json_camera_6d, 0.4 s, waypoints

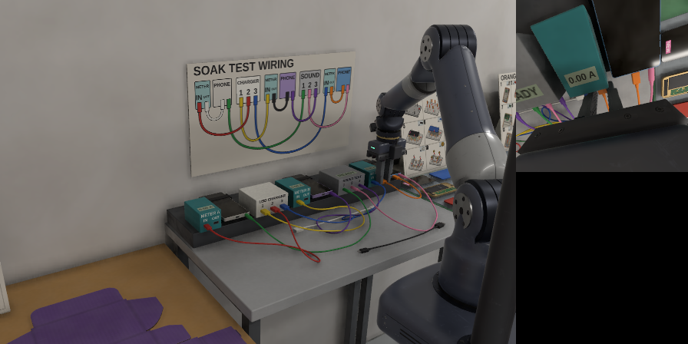R 372 21 1443, -1 93 36, 85 -18 50, 20. Base. Camera 591, 1 -94 -35
{"arm": {"position": [0.372, 0.021, 1.443], "rotation": [-0.534, -0.307, 0.788, 0.845, -0.180, 0.503], "gripper": 0.020}, "base": [0.000, 0.000, 0.000]}

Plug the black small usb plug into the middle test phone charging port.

{"arm": {"position": [0.373, 0.008, 1.435], "rotation": [-0.542, -0.305, 0.783, 0.841, -0.183, 0.510], "gripper": 0.040}, "base": [0.000, 0.000, 0.000]}
